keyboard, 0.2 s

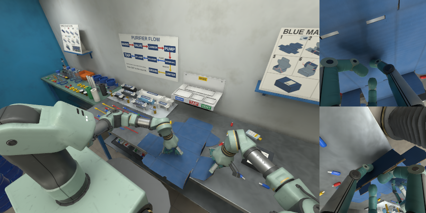R 225 696 408, -19 97 13, -95 -22 23, 14, tips 0 -7 150, 16 10 108, -17 10 108. L 41 768 547, 27 96 -4, 33 -5 94, 10, tips 0 -1 145, 16 -10 108, -16 -10 108. Base. Camera 784, -5 59 80, 100 8 0

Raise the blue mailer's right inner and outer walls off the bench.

R> a29 r15 w19 x11 L> z18
